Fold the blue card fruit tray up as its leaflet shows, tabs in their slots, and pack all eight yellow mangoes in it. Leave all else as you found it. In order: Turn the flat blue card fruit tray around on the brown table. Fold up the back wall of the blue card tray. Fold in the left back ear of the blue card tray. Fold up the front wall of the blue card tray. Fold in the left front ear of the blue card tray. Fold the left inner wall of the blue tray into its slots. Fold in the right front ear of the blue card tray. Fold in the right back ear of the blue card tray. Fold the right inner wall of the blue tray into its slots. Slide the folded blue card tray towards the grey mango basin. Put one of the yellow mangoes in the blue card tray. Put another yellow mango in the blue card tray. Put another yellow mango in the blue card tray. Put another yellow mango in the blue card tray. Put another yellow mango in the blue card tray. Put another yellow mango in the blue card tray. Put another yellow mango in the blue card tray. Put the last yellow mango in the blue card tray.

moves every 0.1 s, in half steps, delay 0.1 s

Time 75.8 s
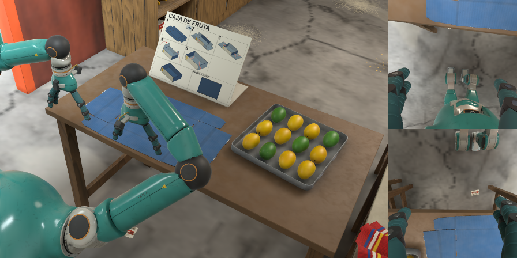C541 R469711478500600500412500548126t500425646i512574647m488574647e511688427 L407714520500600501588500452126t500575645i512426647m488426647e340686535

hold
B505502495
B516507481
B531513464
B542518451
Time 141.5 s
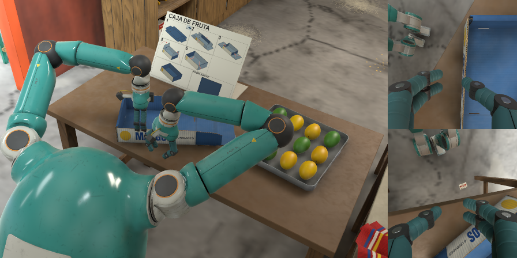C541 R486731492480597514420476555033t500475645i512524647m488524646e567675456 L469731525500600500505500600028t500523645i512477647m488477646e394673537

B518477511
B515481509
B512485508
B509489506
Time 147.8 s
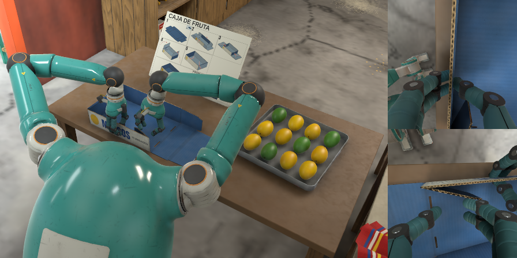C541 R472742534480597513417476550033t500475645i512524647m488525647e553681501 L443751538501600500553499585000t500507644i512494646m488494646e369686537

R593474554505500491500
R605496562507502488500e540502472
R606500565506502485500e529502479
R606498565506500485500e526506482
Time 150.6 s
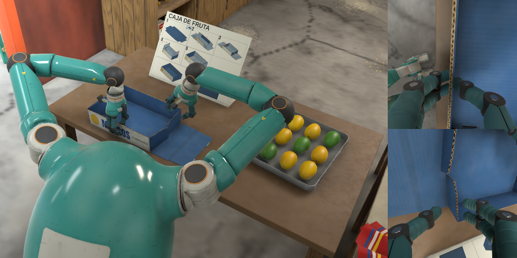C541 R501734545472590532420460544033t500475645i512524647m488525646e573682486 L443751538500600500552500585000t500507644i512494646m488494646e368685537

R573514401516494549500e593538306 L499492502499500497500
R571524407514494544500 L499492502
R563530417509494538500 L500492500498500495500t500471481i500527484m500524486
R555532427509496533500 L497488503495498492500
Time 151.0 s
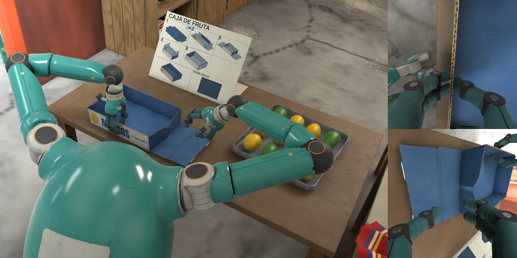C541 R516738524443572540437431535033t500475645i512525647m488525646e594690447 L443749538502600499553500585000t500507644i512494646m488494646e368685536

R546536440509496529500 L491480507492498486500
R532538459507498522500 L486472510489500479500
R513540483 L481462512483500472500
R488536504501498503500 L480460514483500472500
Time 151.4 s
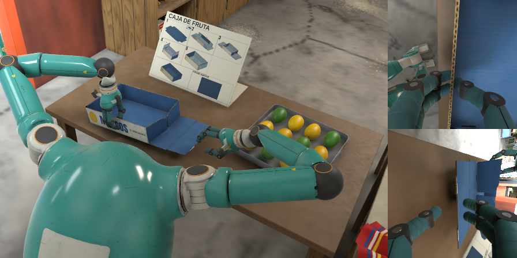C541 R524745513430558543451418530033t500475645i512525647m488525646e593689423 L441744540514599492552500585000t500507644i512494646m488494646e361686532

R464520523 L488472510488500481500
R455496528 L494488504495500490500
R462464522
R474450514 L503506497503500503500
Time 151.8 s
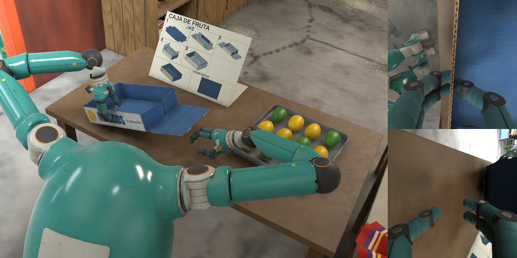C541 R517747517429557542451418529033t500475645i512525647m488525646e595692431 L439739541527595484552500585000t500507644i512494646m488494646e353687526

R481462510 L514524490510500519500e534488523
R478488513 L522540487517500530500
R466510523 L525550486522500534500
R452516531e498510568 L519550488520500531500
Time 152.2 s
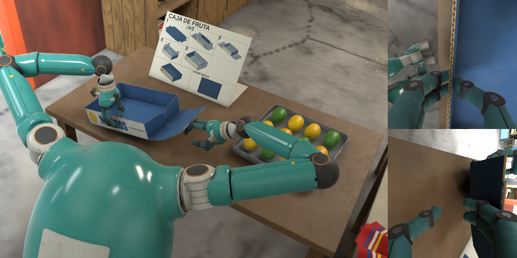C541 R512741520430557542451418529033t500475645i512524646m488525646e595692435 L442745539512599493552500585000t500507644i512494646m488494645e359685531

R444508535 L509540493511500517500
R451498529 L501524496502500505500
R474496514 L498512499
R494500504i500501500
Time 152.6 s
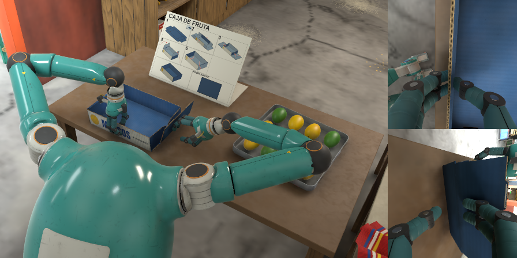C541 R501742527429557542451418529032t500475645i512524646m488524646e594694449 L444751538500600500552499586000t500507644i512494646m488494645e369685537

hold
Ri500502500
hold
Ri500502501
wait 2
R479500516
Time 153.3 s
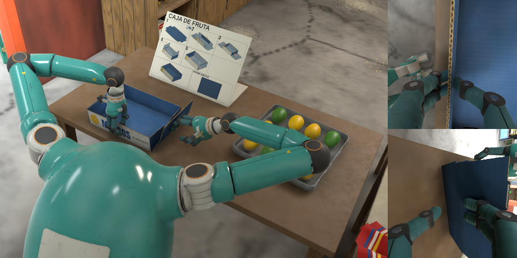C541 R501742527429557542451418529033t500475645i512525647m488525646e594694450 L444751538500600501552499586000t500507644i512494646m488494645e369685537

R457502529
R448502536
R450500537i500501500
R452500538
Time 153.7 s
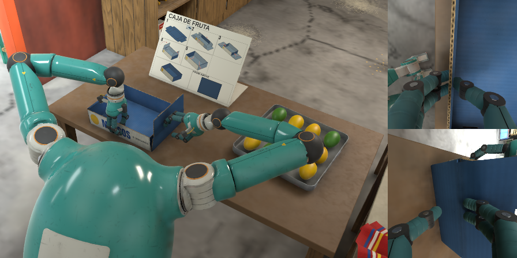C541 R492743533429557542451418529033t500475645i512525647m488525646e591694460 L444751539500600501552499586000t500507644i512494646m488494645e369685537

R453502534498498495500
R463504525490498481500
R475506514480500467500i500508503m500506502e455462562
R486510510476500461500i500507503e450454560
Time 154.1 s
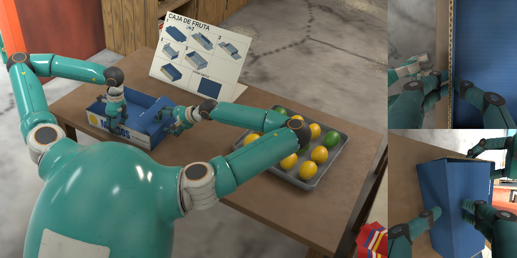C541 R484742538434565538444424532031t500475645i512522645m488524646e585693473 L443751539500600501551500586000t500507644i512494646m488494645e368685537

R489510507475500459500i500505502m500501501
R492510505475500459500
R492510504476500457500i500499500
R492514504475500459500i500497499
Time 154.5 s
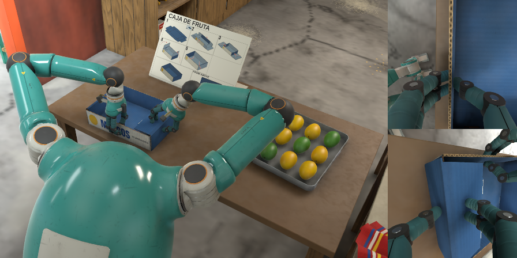C541 R482744539457587525425450544035t500475645i512528648m488526647e573684486 L443751539500600501551500586000t500507644i512494646m488494645e369685537

R492516504475500459500m500498500
R495516502475500459500e415470550
R495518502473500458500 Lt500471482i500528483m500523487
R497522501473500458500i500499500m500498500
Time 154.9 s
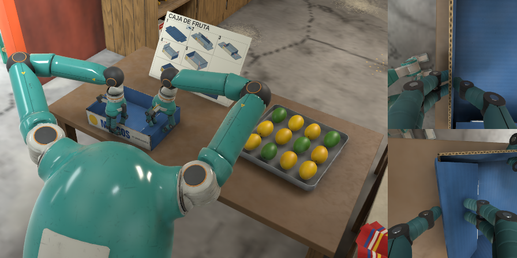C541 R481746540485598509415482550034t500475645i512525647m488526647e557678497 L443751539500600501551500586000t500507644i512494646m488494645e369685537

R500528500475498459500
R503532497475498459500m500497500
R506534496476500461500i500499500
R506524496484500475500
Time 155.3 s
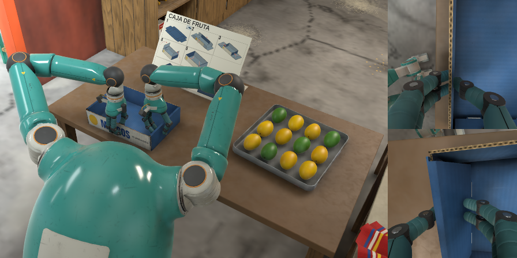C541 R481752540515598492415517549033t500474646i512525647m488525647e537678506 L443751539500600501551500586000t500507644i512494646m488494645e369685537

hold
Ri500499500
hold
hold
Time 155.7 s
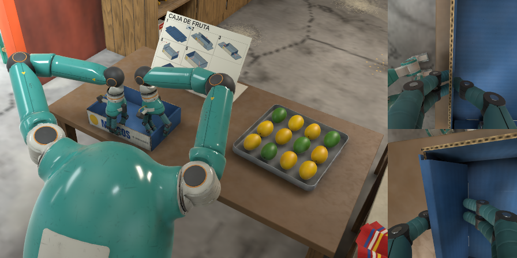C541 R482753539522597488416526548033t500474646i512525647m488524647e531679509 L443751538500600501552499586000t500507644i512494646m488494645e369685537

Rt500504500
Rt500505500i500500501m500499500
Rt500505500i500501500
Rt500505500i500500499
Rt500505500i500500499
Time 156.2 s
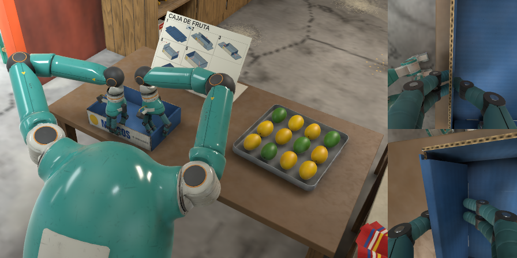C541 R482753539523597487416526548029t500479645i512525647m488524647e531679509 L443751538500600500552499586000t500507644i512494646m488494645e369685537

Rt500501500i500499500
Rt500512495i500489498m500488497
Rt500524488i500479494m500478493
Rt500532481i500473489m500472488
Ri500476490m500473489
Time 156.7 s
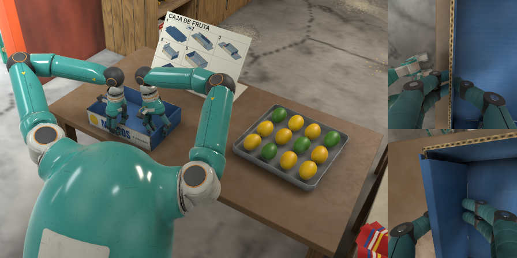C541 R482754539523597487416526548022t500482645i512521646m488521646e531679509 L443751538500600500552499586000t500507644i512494646m488494645e369685537

Rt500532482i500477491
Ri500483493m500480492
Rt500526485i500489496m500486495 Lt500470480i500527485
hold
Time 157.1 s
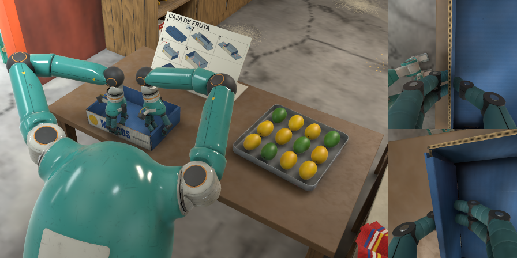C541 R483754539523596487417526548004t500489642i512510642m488510643e532680508 L443751539500600501551500586000t500507644i512494646m488494645e368685537

hold
Rt500527484
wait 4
R492498504501500503500
R493498502502500505500
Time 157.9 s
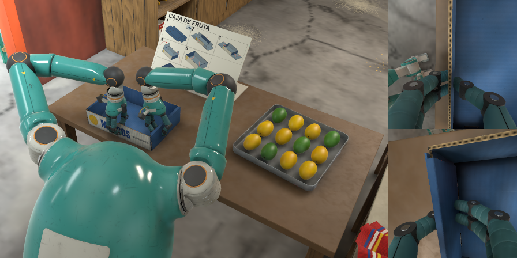C541 R483754539523596487417526548004t500489643i512510643m488511644e532680508 L443751539500600501551499586000t500507644i512494646m488494645e368685537

R493498502505500510500
R496498500506500513500e521490491
R496498500508500514500
R496498500507500511500i500487495m500484493
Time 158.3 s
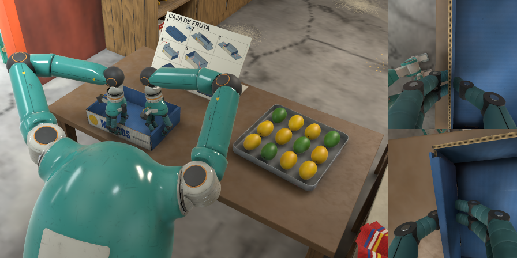C541 R484754539516598490415519549004t500490642i512511643m488511644e535679507 L443751539500600501551500586000t500507644i512494646m488494645e368685537

R497498501507500511500
R498498499506500513500
R498496499508500514500
R498498499508500514500
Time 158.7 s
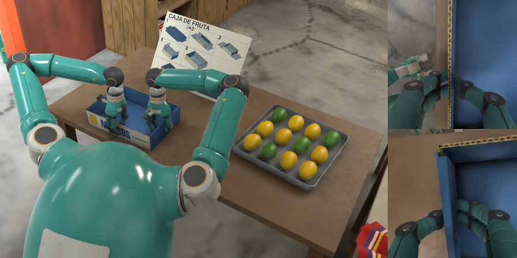C541 R484753539508600495414509550004t500491642i512512644m488512644e541678505 L443751539500600501551499586000t500507644i512493646m488494645e368685537

R500498500507500511500t500524485i500485493m500482491
R500498500507500511500
R500498500507500511500
R500498500504500508500
